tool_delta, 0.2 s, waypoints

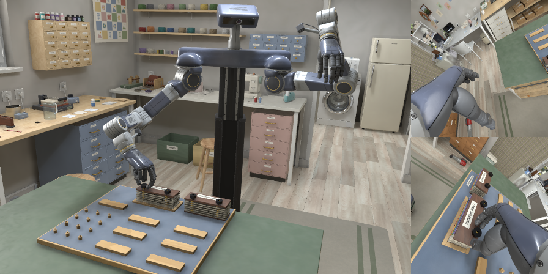R -219 564 1240, 0 100 0, 89 0 -45, 31, tips 15 24 124, 24 70 125, 7 70 125, -10 40 66, -21 39 60. L 432 150 1288, 0 100 0, 7 0 100, 96, tips 15 12 123, 21 -106 124, 4 -106 125, -13 -107 122, -28 -104 102. Base. Camera 1482, 1 29 96, 100 -3 0

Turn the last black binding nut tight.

R500501500500500475501t500500500i500500500m500500500r500500500l500500500 L500500500 B500500500
